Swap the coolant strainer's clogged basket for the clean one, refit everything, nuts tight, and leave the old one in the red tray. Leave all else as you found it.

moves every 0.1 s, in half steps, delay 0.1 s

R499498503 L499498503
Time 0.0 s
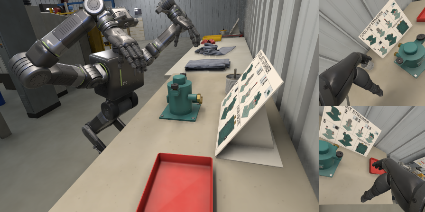C526 R471542413500600500581500441096t515488623i521606624m504606625r487607622l472604602e387533402 L529539496500600500419500559096t515512623i521394624m504394625r487393622l472396602e535516582

hold
Li501500500r500511501l500502501
Li502500500m501500500r500542494l502524507
Li502500500m502500500r502563467l506554496
Lr503550448l507560468
Ll505537455
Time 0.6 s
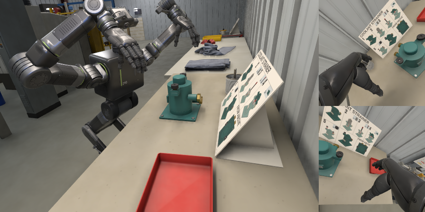C526 R471542413500600500581500441096t515488623i521606624m504606625r487607622l472604602e387533402 L529539496500600500419500559096t515512623i523395624m505394625r488451601l476439605e535516582

Ll501510465
Ll500500486
Lr500499495l500499494
hold
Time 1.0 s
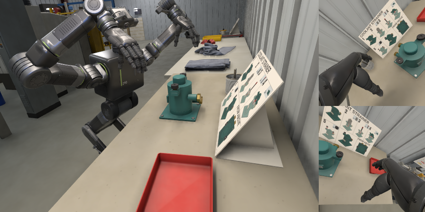C526 R471542413500600500581500441096t515488623i521606624m504606625r487607622l472604602e387533402 L529539496500600500419500559096t515512623i523394624m506394625r490461570l478462562e535516582

Ri501500500r500489501l500498501 Lr500500498
Ri502500500m501500500r500458494l502476507 Lr500500499
Ri502500500m502500500r502437467l506446496
Rm502500500r503450448l507440468
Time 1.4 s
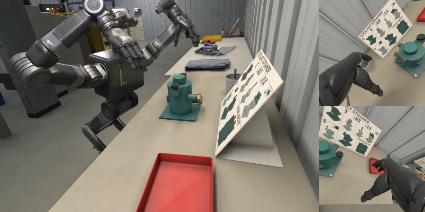C526 R471542413500600500581500441096t515488623i523605624m505606625r487576620l473588608e387533402 L529539496500600500419500559096t515512623i523394624m506394625r490460566l479461560e535516582

Rl505463455
Rl501490465
Rl500500486
Ri500498501r500501495l500501494 Li501502501
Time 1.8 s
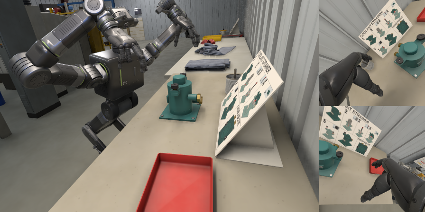C526 R471542413500600500581500441096t515488623i523606624m506606625r490539571l478538564e387533402 L529539496500600500419500559096t515512623i523394624m506394625r490460566l479461560e535516582

R506500506500496500500t500506501i500491501m500494500 L495506492500502500500t500494501i500509501m500506500
R518506512500488500500t500511501i500486501m500488500 L491518475500506500500t500489501i500514501m500512500
R536512522500478500500t500512501i501488500m500488500 L485534450500512500500t500488501i500512500m500512500
R550518530500468500500t500513500i501490500m500488500 L480548432500518500500t500487500i500510500m500512500
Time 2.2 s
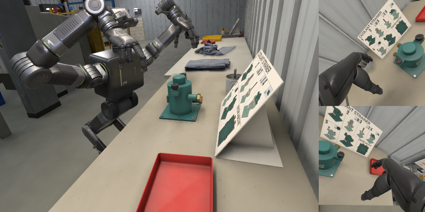C526 R473543414500600500584500446084t515496624i523593626m506597625r490540566l479539560e389534402 L528542493500600500421500561084t515504624i523407626m506403625r490460566l479461560e536517577

R559522533500462500500t500512500i500489500m500488500 L475556421500520500500t500488500i500511500m500512500
R563524535499460498500t500513500i500489500m500488500 L473560418500522500500t500487500i500511500m500512500e509510432
R563524535499462498500t500506500i500501500 L477550427497518499500t500498500i501500500m500504500
R563524538500460500500t500505500i500499500m500498500r500500499l500500499e544502495 L481538445497514499500t500494500i500501500m500502500r500500499l500500499
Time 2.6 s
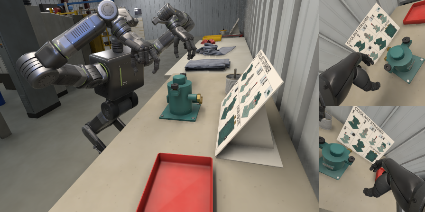C526 R485548420500600500595500470055t515511624i524580626m506583625r490540566l479539560e398534401 L523553476500600501430499572055t515489624i523420626m506417625r490460566l479461560e538519564

R561522539500460500500t500501500i500496500m500498500r500501500l501500500e547498498 L489520472498508501500t500499500i500503500m500503500r499500500l501500500
R563524538499460498500t500504500i500495500m500496500r500501500 L495506492t500496500m500505500r499500500
R563524538501462497500t500501500i500500499m500499500r499500500 L498500501t500499500i500501500m500501500r500500501
R562522536502462499500t500507499i500498499m500496499r500500499l500500499 Lt500492499i500503499m500503499r500500499l500500499
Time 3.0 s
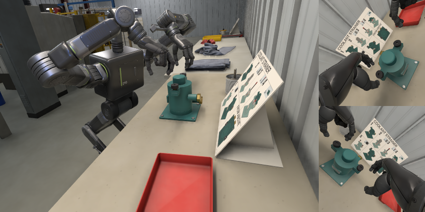C526 R498553428500600499600500498049t515515624i524578626m506579625r490541566l479539560e409535400 L521558470500600501434499575050t515486624i524421626m506421625r490460566l479461559e538520561

R552520533500468500500t500501500i500499500m500499500r500499500l499500500 Lt500498500i500501500m500502500r501500500l500500501
R540516524500476500500t500503500i500497500m500497500 Lt500497500i500503500m500503500l500500499
R521508515499486498500t500498500i500499500m500500501l500500501 Lt500502500i500500501m501500500l500500501
R507500507501494497500t500499500 Lt500501500i500499500
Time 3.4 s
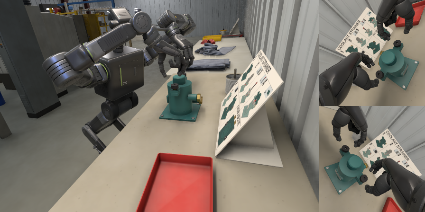C526 R508557433499600500598501518044t515518624i524577625m506577625r490540566l478539559e417536401 L521558470500600500434500575044t515483624i524424625m506423625r491460566l479461559e538520561

Rm500501500r500501500 Li500499500r499500500
hold
hold
hold
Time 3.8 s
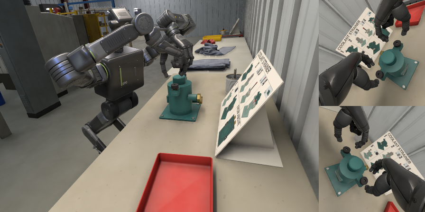C526 R509557433500600500598500520045t515517624i524577625m506577625r490541566l478539560e417537401 L521558470500600500434500575046t515484624i524423626m507422625r490460566l479461560e538520561

hold
L499496503
R498496504
hold
L498498504
hold
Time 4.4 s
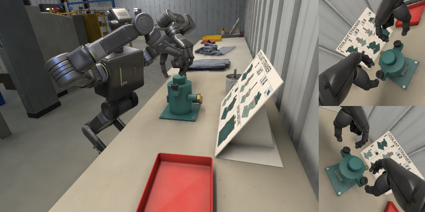C526 R509557434500600500598500519045t515517624i524577625m506577625r490541566l478539560e417536401 L521557471500600500434500575046t515484624i524423626m507422625r490460566l479461560e538520561

hold
R499510503 L501510502
R499524503 L501524502
R498542501 L501540502
R500548500 L498548501
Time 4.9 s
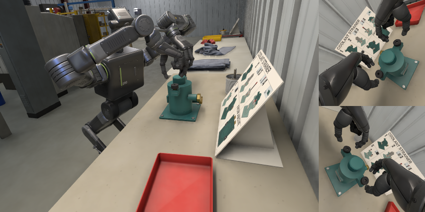C526 R509561434500600500598500519045t515517624i524577625m506577625r490541566l478539560e417539400 L521561471500600500434500575046t515484624i524423626m507422625r490460566l479461560e539522561

R499546503e494516494 L498546501
R502536503e498510497 L500538500
R516520514e516502502 L506520484
R529506519 L511508469
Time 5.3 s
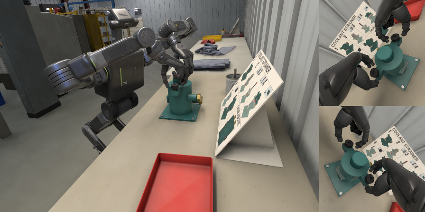C526 R509570434500600500598500519045t515517624i524577625m506577625r490541566l478539560e417541399 L522570470500600500434499575046t515484624i524423626m507422625r490460566l479461560e541525559

R525500505 L511500462
R516498485 L511498465
R516498477500500500500t500507500 L517498470t501492500
R526500478t497509500 L526498478499500498500t500488500
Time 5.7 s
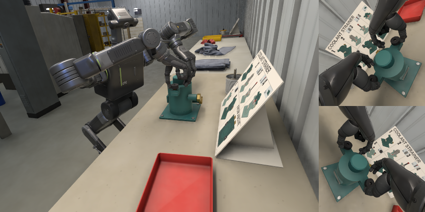C526 R513570434500600500598500519053t518509624i524577625m506577625r490541566l478539560e420541400 L523570463499600501434499575055t517493624i524423626m507422625r490460566l479461560e541526553

R535500492t496512500 L535498492t497487500
R537498509t498515500 L539498508t494487499e505502518
R529496526t502515499 L531498525
R517496537t506512499 L517498537t491497499
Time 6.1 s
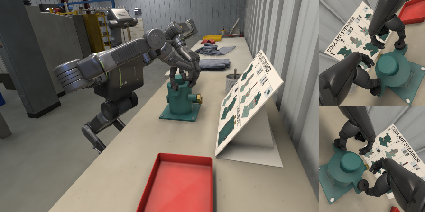C526 R519570432500600500598500519047t509515624i524577625m506577625r490541566l478539560e426541401 L529570460500600500434500575040t520477624i524423626m507422625r490460566l479461560e541526555

R497496540t507507499 L497498540t492503500
R482496535t507501500 L482496535t494507501
R471496518t505497501 L469496522t497510501
R466496506t503495501 L464498511t500512501
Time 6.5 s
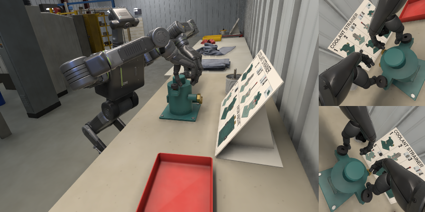C526 R519570439500600500598500520036t516526623i524577625m506577625r490541566l478539560e426540401 L529570467500600500434500575037t509475623i524423626m507422625r490460566l479461560e542526560

R467498490t501493501 L465498494t502510501
R473500480t498491501 L469498482t505508501
R482500469t496489501 L480498470t507504501
R493500464t493490501e489504498 L494498466t509499501
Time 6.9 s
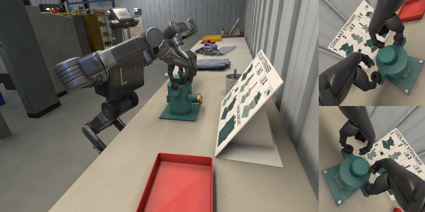C526 R514570438500600500598500519039t523523624i524577625m506577625r490541566l478539560e421541400 L524570467500600500434500575053t505490624i524423626m507422625r490460566l479461560e541525556

R511500465t492490501e501496502 L510498467t511493501
R525500472t488496500e517498504 L524498475t511487501
R535500487t488503500 L535498487t506483500
R538500504t490509500 L538500504t500482499
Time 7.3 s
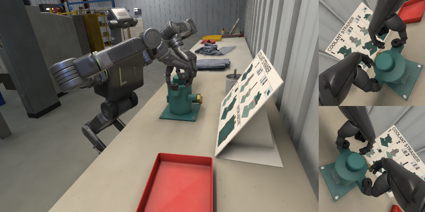C526 R515570432500600500598500519057t517504625i524577625m506577625r490541566l478539560e422541400 L525570461500600500434500575056t522493625i524423626m507422625r490460566l479461560e541526553

R531498523t495512500 L531498523t498487499
R518496536t500513500 L518498536e506500534
R500494540t504511500 L498498542t494500500
R486494538t509508500 L483498540t492506501
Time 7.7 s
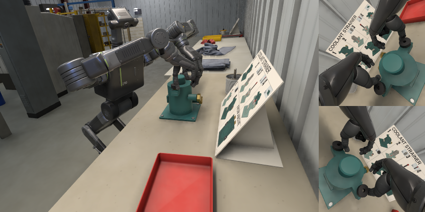C526 R521570434500600500598500520046t503516623i524577625m506577625r490541566l478539560e427540401 L531570463500600500434500575033t525471622i524423626m507422625r490460566l479461560e542526558

R472496527t511502500 L469500530500502500500t490513502
R464498514t511496501 L460500516t491519503
R462500496t507490502 L457502499t496523504
R465500480t506486502 L463500483t500522503
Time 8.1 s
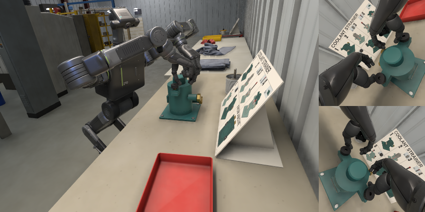C526 R517569440500600500598500520033t515529622i524577625m506577625r490541566l478539560e423540401 L527570468500600500434500575037t506474622i524423626m507422625r490460566l479461560e541525559

R478502466t502485502 L478498469t507515501
R496502460t497485502 L495498463t507506500
R514502467t495489501 L513500468t509499500
R527500475t491496500 L526500478t507493501
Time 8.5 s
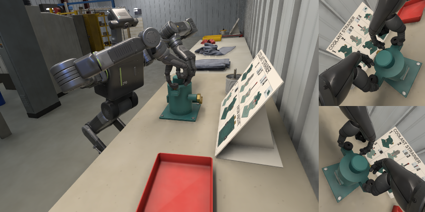C526 R513570434500600500598500519051t524510625i524577625m506577625r490541566l478539560e420542400 L523570463500600500434500575061t511498624i524423626m507422625r490460566l479461560e540525553

R533498493t491503500e526494507 L533498493t504488501
R536498508t493508500e527492509 L536498508t499485500
R531498523t495513500e525490510 L530500524t497484500
R522498534t500516500 L521500536t494486500
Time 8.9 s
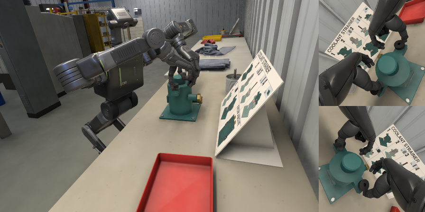C526 R518570432500600500598500519059t510503624i524577625m506577625r490541566l478539560e425540401 L528569460499600500434500575054t528491624i524423626m507422625r490460566l479461560e541527554

R505496542t505517500 L508500542t488490500
R491496541t509516500 L494502542t486499500
R474496533t514509501 L475502535t486508501
R461498518t513500502 L462502522t485515502e496492500
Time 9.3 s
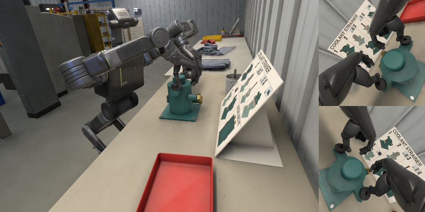C526 R520570437500600500598500520036t507526622i524577625m506577625r490541566l478539560e426539402 L530569466500600500433500574029t520466621i524423626m507422625r490460566l479461560e542527560

R460498497t509494502 L457500499t490520503e491486487
R467500478t506490502 L462500482t496520502
R483500466t502489501 L478498469t504513501
R497502462t497488501 L496500464t508506501
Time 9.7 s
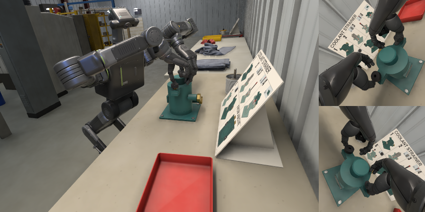C526 R514569438500600500598500520037t523525624i524577625m506577625r490541566l478539560e421540400 L524569467500600500434500575051t501488623i524423626m507422625r490460566l479461560e540524556

R514502467t496490501 L513500468t511499501
R525500472t490494500 L525500477t510491501
R533500486t488501500 L533500488t509484501
R538502499t487508500 L539500501t503480500
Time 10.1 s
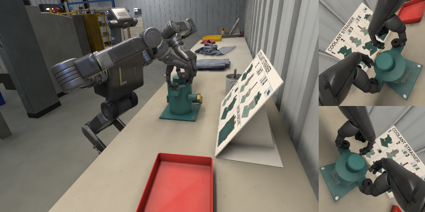C526 R515569433500600500598500519058t525503624i524577625m506577625r490541566l478539560e422541400 L525569461500600500434500575064t517501624i524423626m507422625r490460566l479461560e540526553

R536500515t488515500 L537500517t498478499
R528500532t494520500 L528502532t492481499
R510498541t501521500 L511500543t489487499
R489496543t507518500 L489500543t488498500
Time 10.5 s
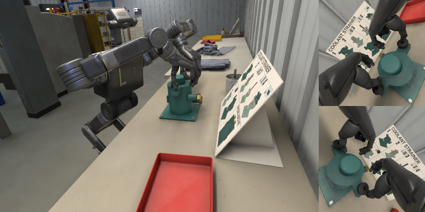C526 R521570434500600500598500519050t503512623i524577625m506577625r490541566l478539560e427540402 L530569463500600500433500575036t524473622i524423626m507422625r490460566l479461560e542527558

R471496533t508510500e479492497 L470498531t490506501
R461496513t508501500 L460498516t493512502
R462498493t507494501 L460498497t497515502e491486487
R467500478t507488502 L464498485t500514502
